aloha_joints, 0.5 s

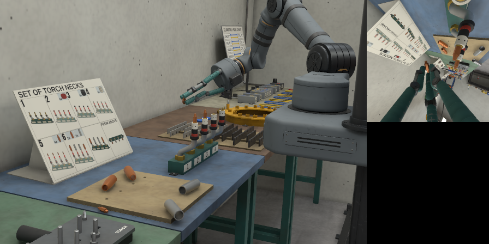R joints 89 -46 50 98 47 85 121, 518 -211 225, 55 72 -43, -54 -9 -84, 14. Torso joints 887. Base. Camera -125 1228 475, 40 -89 -21, -91 -42 3
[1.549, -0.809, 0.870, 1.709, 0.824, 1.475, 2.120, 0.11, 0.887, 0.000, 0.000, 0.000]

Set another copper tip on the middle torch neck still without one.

[1.600, -0.631, 1.114, 1.433, 0.580, 1.872, 2.230, 0.00, 0.887, 0.000, 0.000, 0.000]
